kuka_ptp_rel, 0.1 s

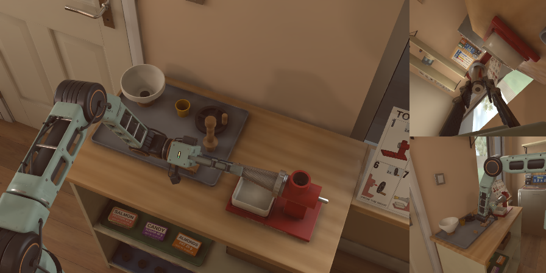R joints -33 80 -11 84 -85 84 -70, 609 -43 138, 46 -88 6, 56 24 -80, 33. Torso joints 439. Base. Camera 73 -529 1346, 37 43 -83, 75 -66 0

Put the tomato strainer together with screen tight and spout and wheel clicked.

PTP_REL {A1 -0.34, A2 0.25, A3 -0.50, A4 -0.08, A5 0.24, A6 -0.23, A7 10.50}
GRIP(0.0)
